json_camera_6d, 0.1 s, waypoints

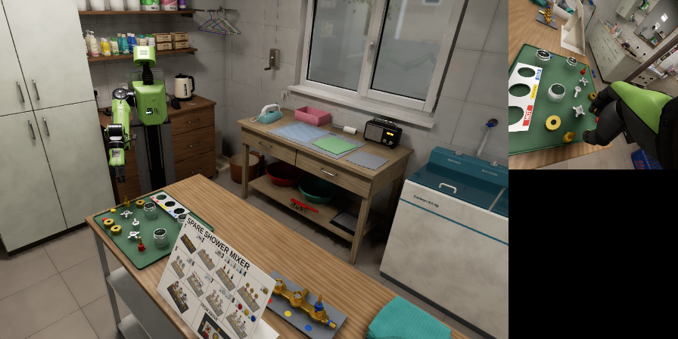R -618 38 1557, -3 88 47, 21 46 -86, 38, tips 15 21 124, 24 73 125, 6 74 125, -10 40 66. Base. Camera 1775, 3 -88 -47
{"arm": {"position": [-0.618, 0.038, 1.557], "rotation": [0.978, -0.074, 0.195, 0.206, 0.465, -0.861], "gripper": 0.038, "thumb": [0.015, 0.021, 0.124], "index": [0.024, 0.073, 0.125], "middle": [0.006, 0.074, 0.125], "ring": [-0.010, 0.040, 0.066]}, "base": [0.000, 0.000, 0.000]}

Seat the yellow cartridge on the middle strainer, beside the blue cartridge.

{"arm": {"position": [-0.620, 0.084, 1.582], "rotation": [0.979, -0.062, 0.194, 0.201, 0.465, -0.862], "gripper": 0.038, "thumb": [0.015, 0.021, 0.124], "index": [0.024, 0.073, 0.125], "middle": [0.007, 0.074, 0.125], "ring": [-0.010, 0.040, 0.065]}, "base": [0.000, 0.000, 0.000]}
